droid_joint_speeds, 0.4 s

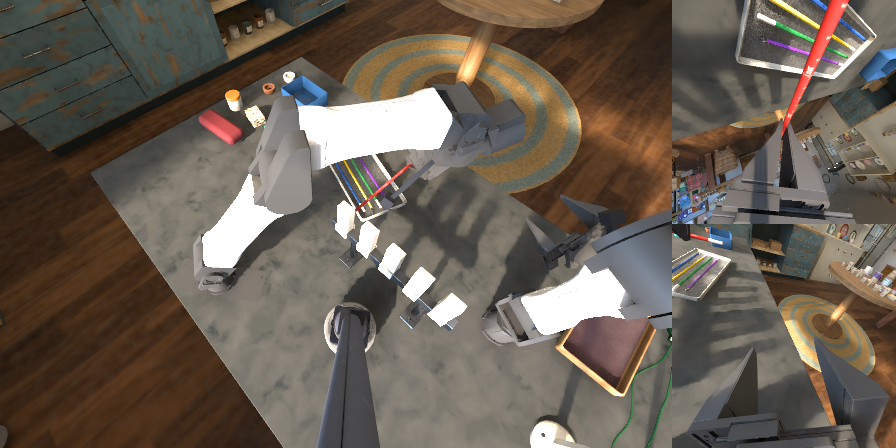R joints -65 -10 149 44 21 56, 280 -361 122, 84 42 -35, 55 -69 48, 75. L joints 65 41 52 70 128 14, 343 -78 137, 66 5 -75, 52 69 50, 5. Camera -96 11 627, 47 8 -88, 17 -99 0

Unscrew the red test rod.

[0.00, 0.00, 0.00, 0.00, 0.00, 0.00, 0.00, 0.17, 0.58, -0.77, 0.67, 0.61, 0.06, 1.00]
